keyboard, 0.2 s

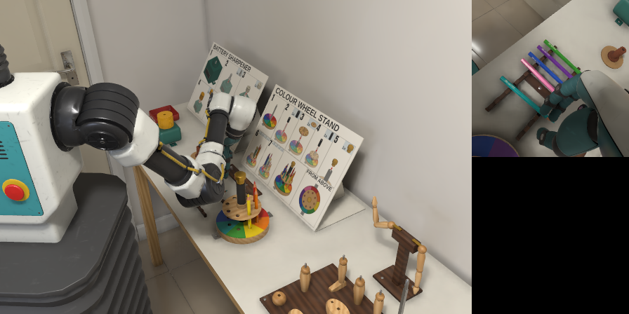R -85 843 1188, 5 93 -37, -68 30 67, 15, tips 15 32 124, 23 62 126, 7 61 126, -10 40 66, -21 39 59. Base. Camera 1746, -3 55 83, 100 5 0

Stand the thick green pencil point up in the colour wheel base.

> a1 w1 B 30 38 -3.2
